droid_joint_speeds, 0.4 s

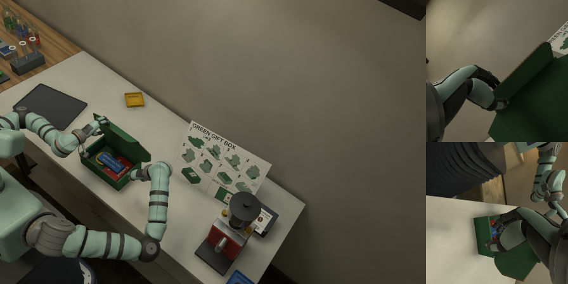R joints 47 59 -26 100 137 -102 -55, 466 -210 1021, 33 17 -93, -52 85 -3, 30, tips 12 18 104, 18 61 106, 4 61 105. L joints 66 33 -60 125 26 -121 116, 512 31 1123, 76 0 -65, -65 1 -76, 30, tips 13 -18 104, 17 -61 105, 4 -61 105. Torso joints 280. Base. Camera -137 -731 2316, 59 24 -77, 57 -80 19

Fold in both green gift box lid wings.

[0.01, 0.00, 0.00, 0.00, 0.00, 0.00, 0.01, 0.62, 0.000, 0.000, 0.000, 0.000, 0.000, 0.000, 0.000, 0.000, 0.000, 0.11, 0.68, 0.46, 0.37, 1.01, 0.79, -0.71, 0.62, 0.000, 0.000, 0.000, 0.000, 0.000, 0.000, 0.000, 0.000, 0.000, -0.001, 0.000, 0.000, 0.000]
